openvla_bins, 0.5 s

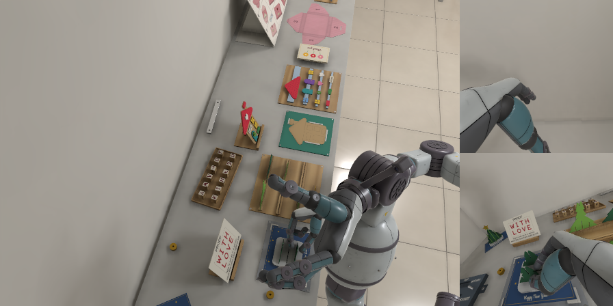R 223 305 1317, -29 95 10, -88 -30 36, 3, tips 21 40 153, 24 76 155, 9 52 90. L 72 117 614, -92 -16 -35, 6 -96 28, 119, tips 21 14 152, 30 -130 154, 6 -130 154. Base. Camera 1314, -2 -55 -83

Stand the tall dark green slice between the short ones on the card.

131 113 127 128 128 128 7 128 128 128 128 128 128 128 129 130 128 128 128 128 128 128 255 128 128 128 128 128 128 128 128 128 128 128 128
